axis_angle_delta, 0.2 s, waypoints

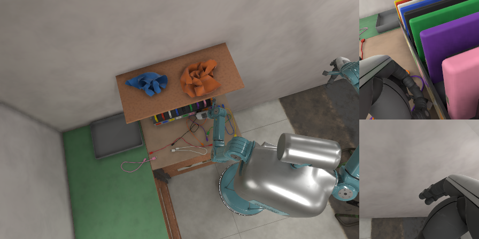R 472 -23 654, 0 0 -100, 100 0 0, 96, tips 15 -12 123, 21 106 124, 4 106 125. L 301 554 24, 33 30 -89, 68 -73 0, 0, tips 18 -40 106, 19 -51 108, 7 -44 71. Base. Camera -260 317 1653, 27 21 -94, 39 -92 -9

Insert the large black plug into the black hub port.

left position: 0.2 0.2 0.1; rotation: 0.00 0.00 1.00 0.5; gripper: 0.0; thumb: 0.0 -0.2 -0.1; index: 0.0 0.2 -0.1; middle: 0.0 0.0 -0.2
base: 0.0 0.0 0.0
